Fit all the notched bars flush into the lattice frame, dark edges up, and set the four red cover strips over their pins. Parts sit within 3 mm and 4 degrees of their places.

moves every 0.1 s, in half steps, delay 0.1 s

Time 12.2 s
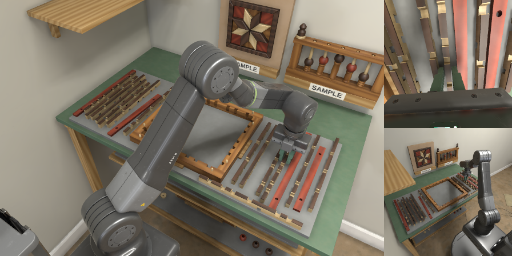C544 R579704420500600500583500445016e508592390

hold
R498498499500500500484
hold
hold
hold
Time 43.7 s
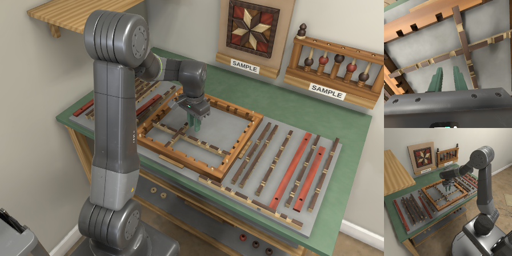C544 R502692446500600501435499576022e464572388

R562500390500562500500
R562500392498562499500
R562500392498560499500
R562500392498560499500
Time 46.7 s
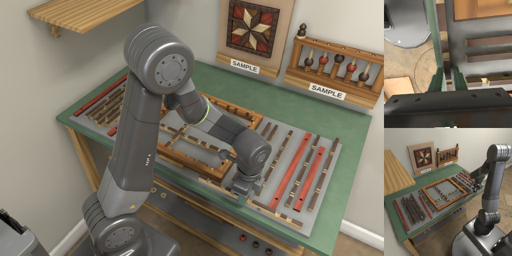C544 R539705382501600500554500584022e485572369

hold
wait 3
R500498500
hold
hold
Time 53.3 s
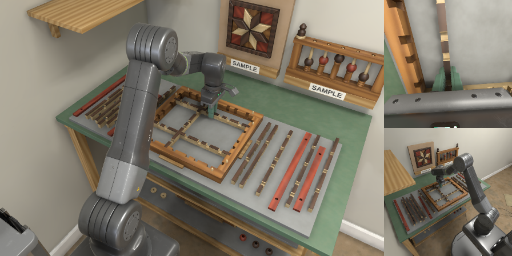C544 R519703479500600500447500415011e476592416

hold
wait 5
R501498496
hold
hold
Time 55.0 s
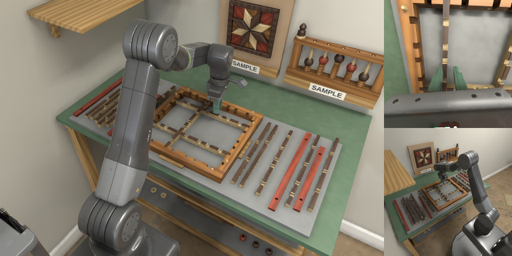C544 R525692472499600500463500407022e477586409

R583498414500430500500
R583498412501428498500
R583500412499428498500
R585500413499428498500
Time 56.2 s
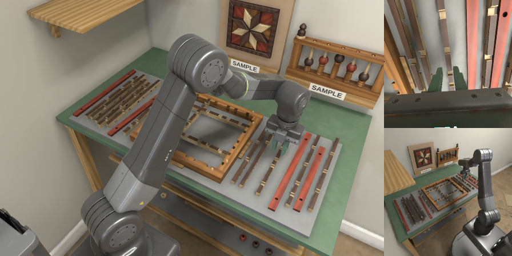C544 R573697423500600500584500445022e502587390

hold
hold
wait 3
R496498501
hold
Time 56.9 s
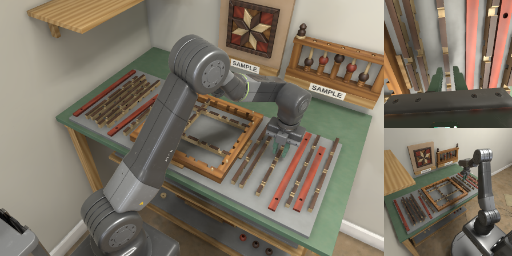C544 R573698423500600500585500447022e503588390

hold
hold
R498508501
R498518501
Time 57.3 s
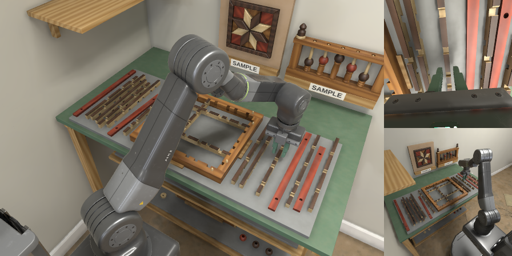C544 R573698423500600500585500447022e503588390

R498526501
R498526499
R498520499
R499514498
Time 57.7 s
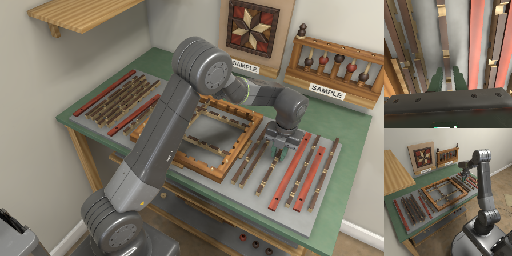C544 R573703423500600500585500447022e505590391

hold
R498500499
R498498499500500500478
hold
R498498499
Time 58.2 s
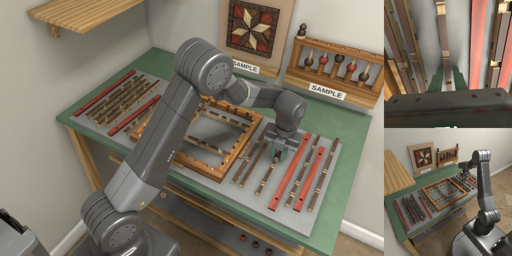C544 R573705423500600500585500447022e506590392

hold
hold
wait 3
R491480504
R479460511
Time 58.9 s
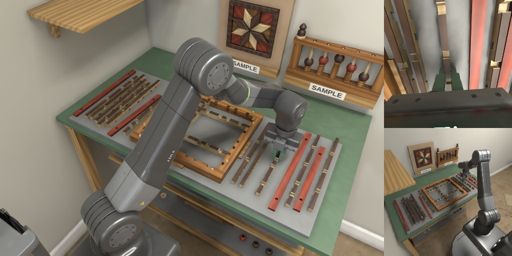C544 R573705423500600500585500447011e506591392

R454436525
R429428541
R405444554498500501500
R392472563
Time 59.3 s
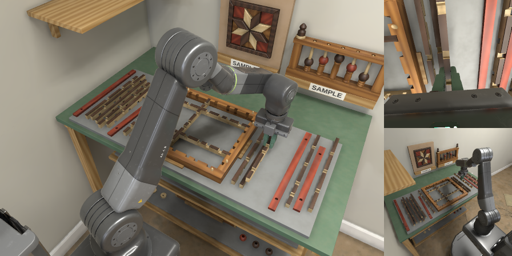C544 R562692430500600500585500447011e496584390

R388492565
R388498565
R388498565499500502500
R390500564
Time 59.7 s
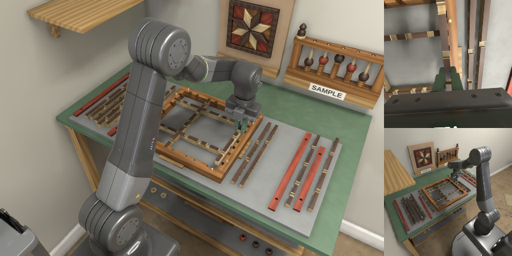C544 R538690444500600499585500447011e483579393

R400510558
R415520548499498502500
R444522531
R471516515
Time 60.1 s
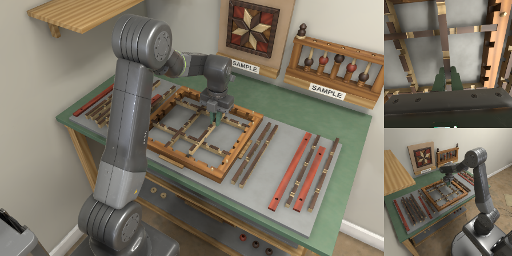C544 R519693456499600498585500448011e474579398

R491508504
hold
hold
hold
hold
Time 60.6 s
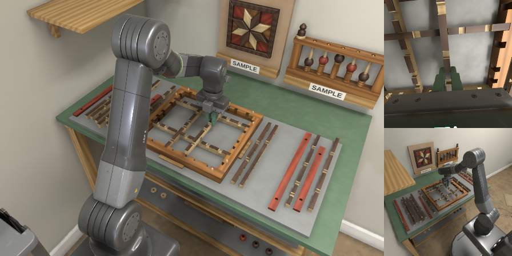C544 R517695458498600498585500448011e473580400

hold
R501500498
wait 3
R501500498
R501504498
R501508498
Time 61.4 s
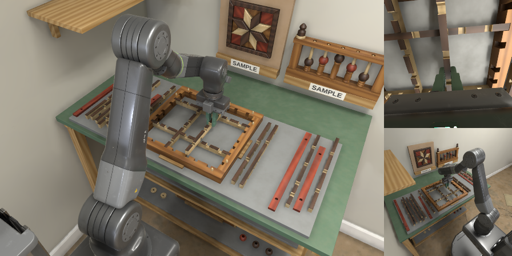C544 R517695458499600498585500448011e473580401

R498510499
R500508500
R501504502
R501504502
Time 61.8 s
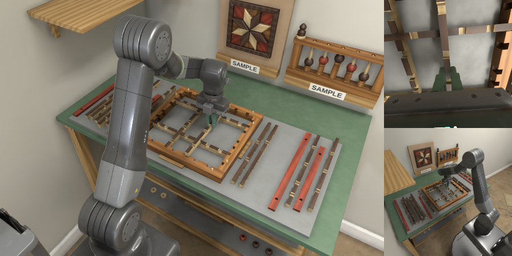C544 R517697458499600498585500448011e473581402

R500506500502500499500
R500506500
R499506498502500499500
R499510498
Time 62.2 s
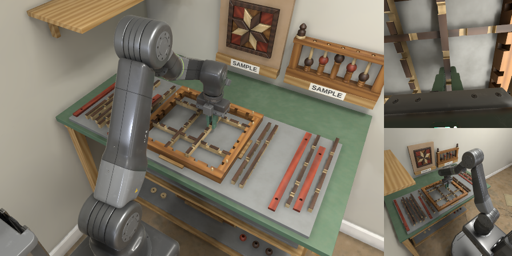C544 R517699458499600499585500448011e474581402

R499510498502500499500
R499510498
R499510498
R499510498
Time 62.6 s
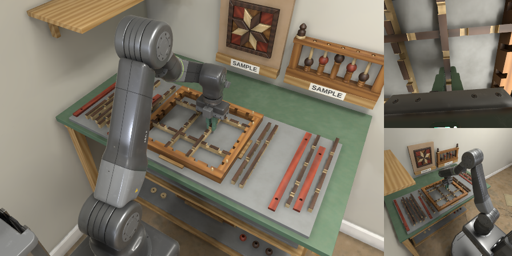C544 R517701458500600500585500448011e474581403

R499510498
R499508498
hold
hold
R501498498
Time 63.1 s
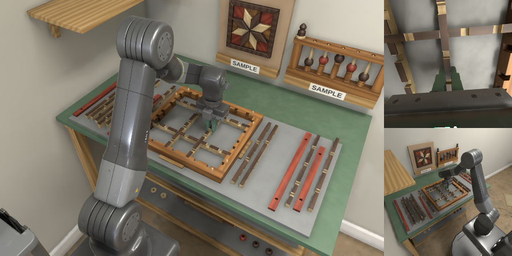C544 R517703458500600500585500447011e474582404

hold
hold
hold
R498498499500500500510
R498498499500500500508
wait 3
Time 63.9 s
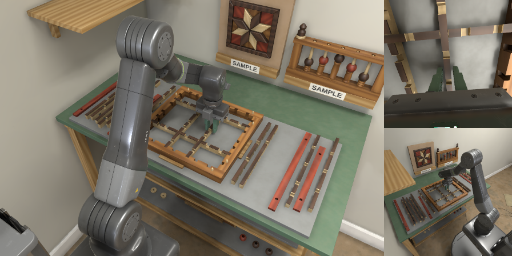C544 R517703458500600500585500447020e474582404

hold
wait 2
R501484498
R501466498
R496448499
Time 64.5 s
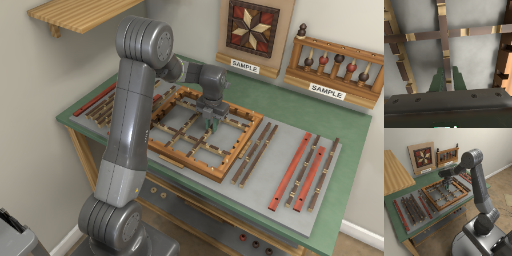C544 R517701458500600500585500447019e474582403

R486444505
R463460521
R436484537
R408496552
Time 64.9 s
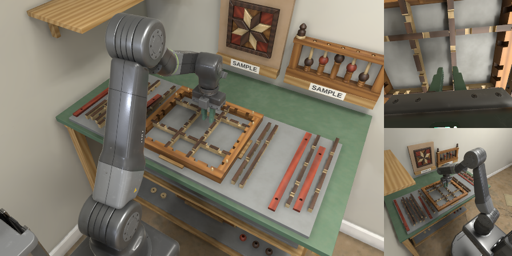C544 R512692461500600500585500447019e470578399

R388498564
R380498570
R380500572
R380500570
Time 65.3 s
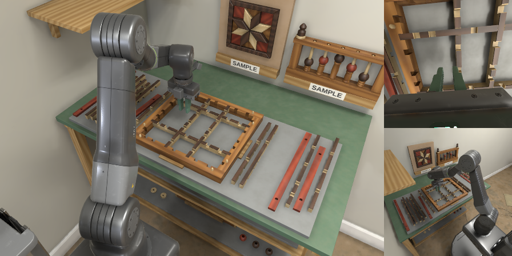C544 R489691475500600500585500447019e460580404

R383502568
R395514561
R412526551
R441526534
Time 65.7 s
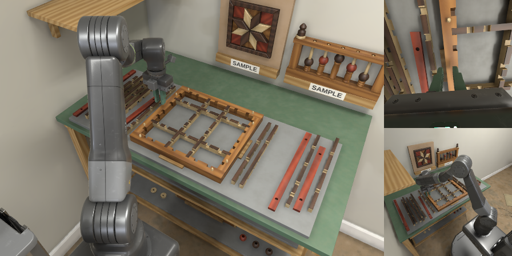C544 R465694490501600500585499447019e450584412

R469520517
R491510504
hold
R501498498
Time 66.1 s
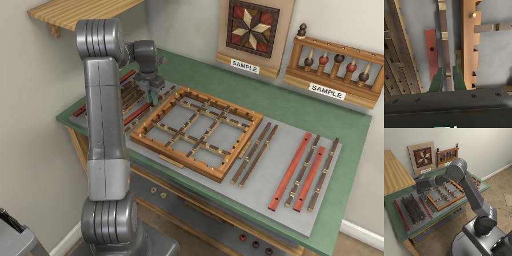C544 R459698494500600500585500447019e446588417

hold
R501500498
R501508496
R501518496
R499524498
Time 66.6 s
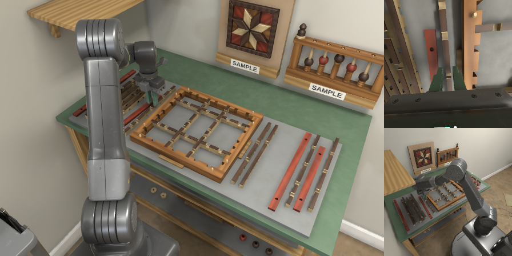C544 R459699493500600500585500447019e446588417

R499526498
R501520496
R503514497
R501506498
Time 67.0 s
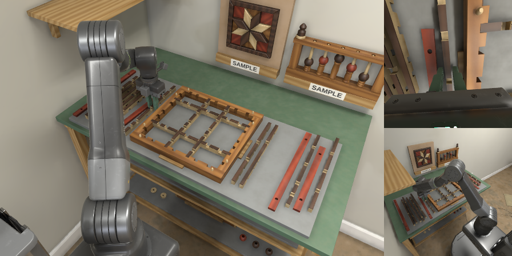C544 R459704493500600500585500447019e446590420

hold
hold
R501498496500500500481
hold
hold
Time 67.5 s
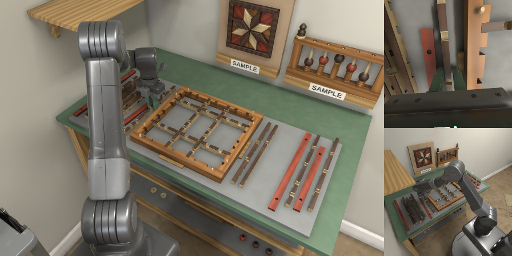C544 R459705493500600500585500447019e446591420

hold
hold
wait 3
R501480498
R503458497500502500500
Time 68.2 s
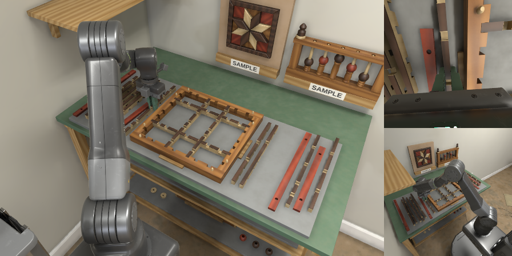C544 R459705493500600500585500447011e446591420

R511436490500510500500
R521428483500520500500
R544444468500540500500
R566472453499560502500
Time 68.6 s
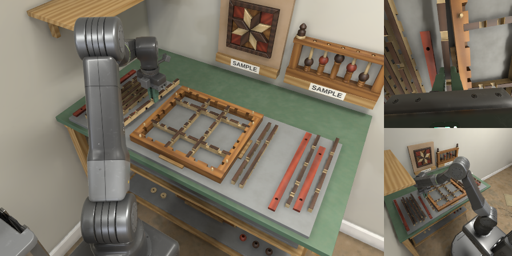C544 R462692491500600500579500438011e447586414

R582492441499576502500
R590496435499582502500
R592498433500584500500
R592498433500584500500
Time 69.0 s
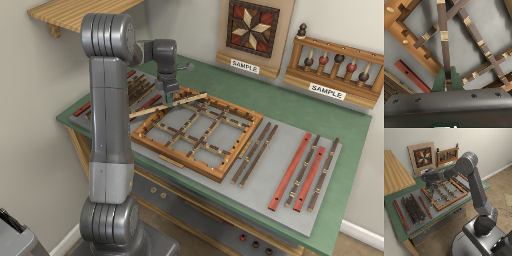C544 R479690479498600500534501406011e454580406

R590498435499586502500
R589500437499584502500
R579510442500576500500
R567520451500562500500
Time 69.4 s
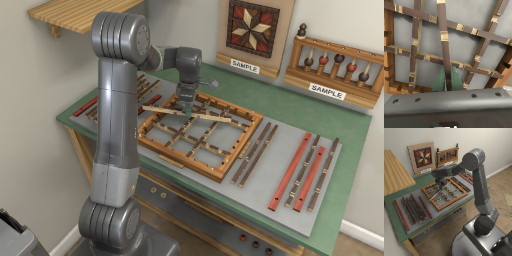C544 R499690465497600501472500404011e463577399

R544520468500542500500
R523518483500522500500
hold
R501502496
